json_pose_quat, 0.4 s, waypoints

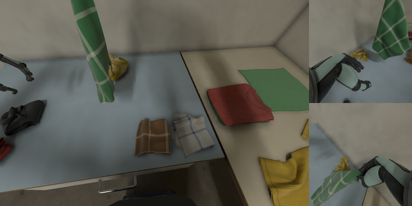R 513 96 507, 0 0 -100, 99 11 0, 0, tips 12 40 101, 17 44 104, 5 45 104. L 490 322 312, -19 -47 -86, -93 37 0, 36, tips 13 -15 105, 18 -63 105, 4 -64 105. Base. Head -5 38. Camera 227 -5 566, 57 -7 -82, -8 -100 3
{"right": {"position": [0.513, 0.096, 0.507], "rotation": [0.001, -0.668, -0.744, 0.001], "gripper": 0.000, "thumb": [0.012, 0.040, 0.101], "index": [0.017, 0.044, 0.104], "middle": [0.005, 0.045, 0.104]}, "left": {"position": [0.490, 0.322, 0.312], "rotation": [0.217, 0.544, -0.798, 0.146], "gripper": 0.036, "thumb": [0.013, -0.015, 0.105], "index": [0.018, -0.063, 0.105], "middle": [0.004, -0.064, 0.105]}, "base": [0.000, 0.000, 0.000], "head": [-0.087, 0.664]}

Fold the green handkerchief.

{"right": {"position": [0.518, 0.092, 0.514], "rotation": [0.000, -0.685, -0.728, 0.002], "thumb": [0.017, 0.062, 0.088], "index": [0.017, 0.028, 0.095], "middle": [0.004, 0.036, 0.100]}, "left": {"thumb": [0.012, -0.015, 0.105]}}
